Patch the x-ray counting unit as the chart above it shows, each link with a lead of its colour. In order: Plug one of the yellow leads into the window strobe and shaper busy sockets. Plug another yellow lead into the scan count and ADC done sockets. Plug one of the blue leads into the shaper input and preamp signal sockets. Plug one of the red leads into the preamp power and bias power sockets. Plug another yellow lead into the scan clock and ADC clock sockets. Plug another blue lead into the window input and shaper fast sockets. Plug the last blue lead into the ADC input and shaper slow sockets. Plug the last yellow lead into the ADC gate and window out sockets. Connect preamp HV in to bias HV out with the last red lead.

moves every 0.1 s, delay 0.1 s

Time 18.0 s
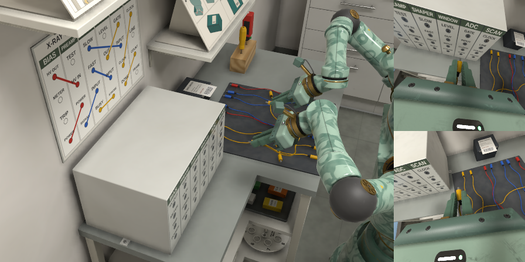C541 R559710524429564528537500593012e620666573 L540710477429564528537500593012e577672386

B505562501
B504562501
B504561501
R502499500 B504559500
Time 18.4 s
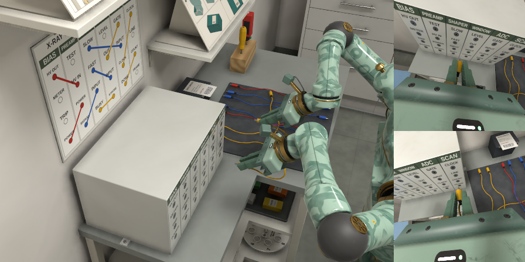C541 R547710501429564528537500593012e608665550 L528711453429564528537500593012e566672363

B504554500
B503548500
B503540501
B502531501
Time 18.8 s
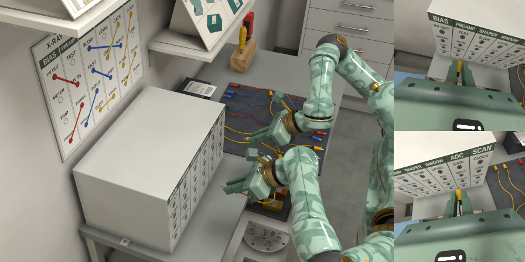C541 R538710481429564528537500593012e599665532 L519711433429564528537500593012e557672345

B502522500
B501512500
hold
hold
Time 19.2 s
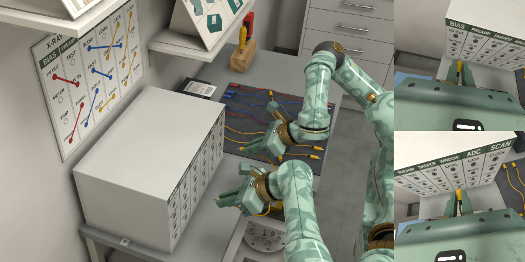C541 R534710474429564528537500593012e597665526 L516711426429564528537500593012e555672339

hold
hold
hold
hold
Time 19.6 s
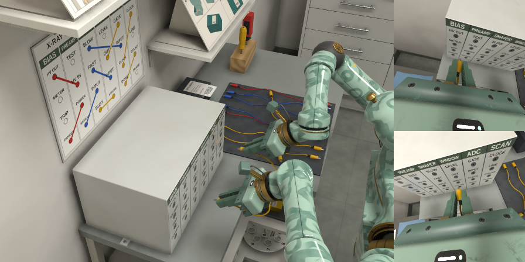C541 R534710474429564528536500593012e597665526 L516710426429564528536500593012e555672339

R501500500 L501500500
R499506499 L500505500
R498514499 L498511500
R495526499 L497517500500501500500
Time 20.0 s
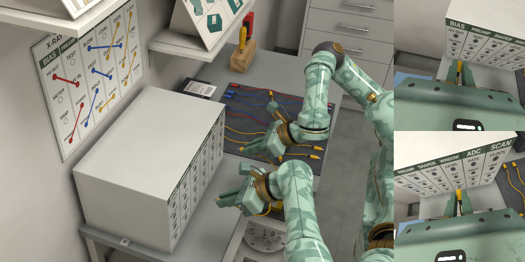C541 R534712474429564528536500593012e596667526 L516712426429564528536500593012e554673339

R493538498 L496521500
R491548497500501500500e485516491 L497520500500501500500
R489553497e486511484 L498515500500501500500
R488552498e486512482 L500508499
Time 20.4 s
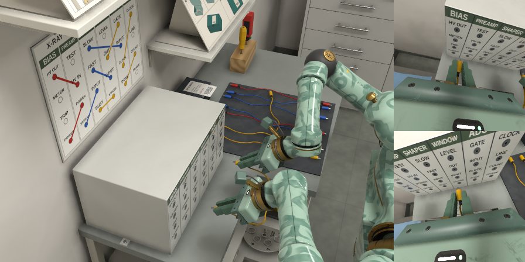C541 R531729473429564529537500593012e590673522 L514720426429564529537500593012e552676339

R486547500e486516485
R483537504500500500500e488517492
R481529507e490521497
R480523508
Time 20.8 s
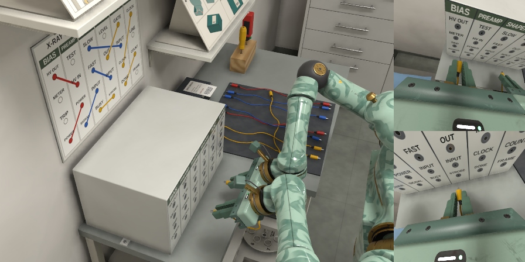C541 R524748474429564529538499593012e585680518 L514721426429564529538500593012e552677339

R481516507
R486510506
R491505504
R496502502
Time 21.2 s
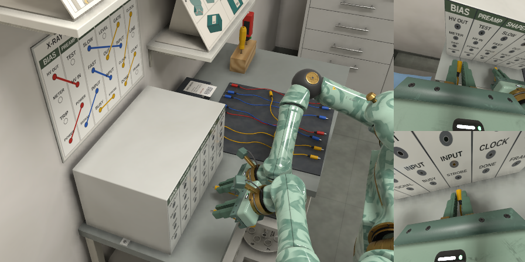C541 R517754476429565529538500593012e583685518 L514721426429564529538500593012e552677339

hold
hold
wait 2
R498499502500500501500
R496499504
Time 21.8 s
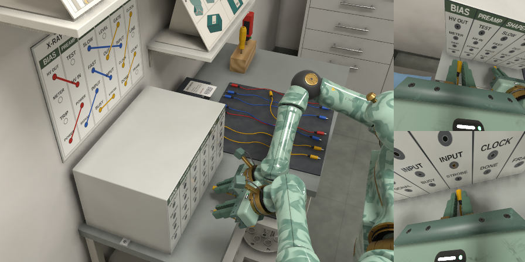C541 R516754477429564529537500593012e583686519 L514721426429564529538500593012e552677339

R492499506500500501500
R490498507
R489498506500500501500
R490499505
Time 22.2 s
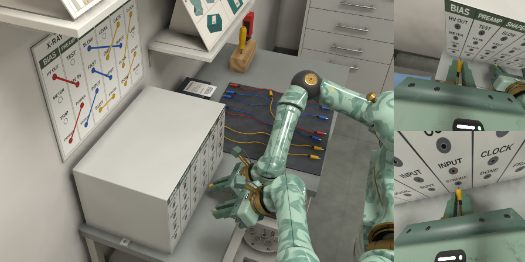C541 R513754479428564529538500593012e583687520 L514721426429564529538500593012e552677339

R491500504
R490500504
R490501504
R490501504
